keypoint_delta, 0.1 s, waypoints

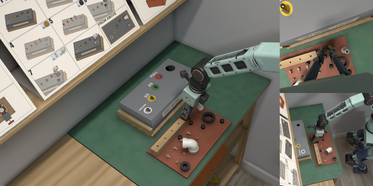R 98 1025 868, -17 97 16, 69 0 72, 18. Base. Camera 1871, -7 71 70, 100 10 0

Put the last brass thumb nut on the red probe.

R531510476447473540443472543 B500500500
